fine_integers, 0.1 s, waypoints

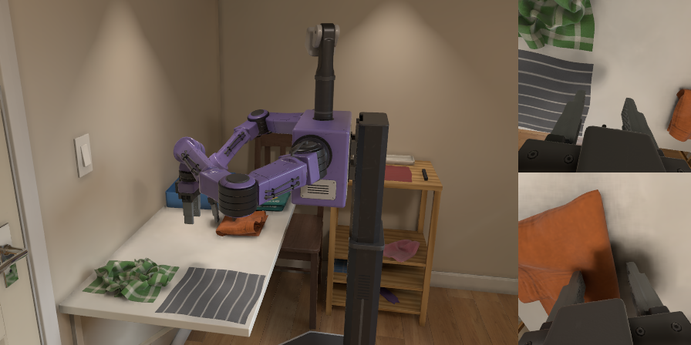R 408 -59 812, -16 0 -99, 99 0 -16, 58. L 426 243 943, 0 0 -100, 0 -100 0, 51. Base. Camera -61 1535 1526, 20 -93 -31, -98 -21 0
40758,-5881,81165,-21393,-21395,1705,5787,42575,24333,94331,-31411,-5,-17,5099,0,0,0

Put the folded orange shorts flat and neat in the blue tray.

40834,-5867,79664,-21413,-21400,1663,5788,42563,24334,94331,-31414,-1,-20,5184,0,0,0
